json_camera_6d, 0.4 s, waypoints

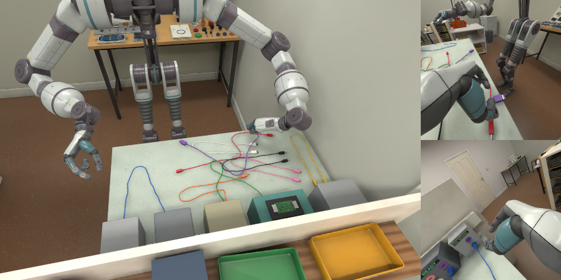R -438 117 905, 64 77 -5, -68 53 -50, 12, tips 22 35 153, 23 80 155, 8 55 93. L 245 -53 1251, -8 23 97, 99 -5 10, 17, tips 24 -32 133, 26 -84 135, 9 -55 93. Base. Camera 943, 4 -65 -76
{"right": {"position": [-0.438, 0.117, 0.905], "rotation": [0.358, -0.351, -0.865, -0.683, 0.534, -0.499], "gripper": 0.012, "thumb": [0.022, 0.035, 0.153], "index": [0.023, 0.080, 0.155], "middle": [0.008, 0.055, 0.093]}, "left": {"position": [0.245, -0.053, 1.251], "rotation": [-0.071, -0.973, 0.220, 0.994, -0.051, 0.097], "gripper": 0.017, "thumb": [0.024, -0.032, 0.133], "index": [0.026, -0.084, 0.135], "middle": [0.009, -0.055, 0.093]}, "base": [0.000, 0.000, 0.000]}

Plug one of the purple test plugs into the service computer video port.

{"right": {"position": [-0.438, 0.117, 0.905], "rotation": [0.358, -0.351, -0.865, -0.683, 0.534, -0.499], "gripper": 0.012, "thumb": [0.022, 0.035, 0.154], "index": [0.023, 0.081, 0.155], "middle": [0.008, 0.055, 0.093]}, "left": {"position": [0.245, -0.052, 1.250], "rotation": [-0.071, -0.973, 0.220, 0.994, -0.050, 0.097], "gripper": 0.017, "thumb": [0.024, -0.032, 0.133], "index": [0.026, -0.084, 0.135], "middle": [0.009, -0.055, 0.092]}, "base": [0.000, 0.000, 0.000]}
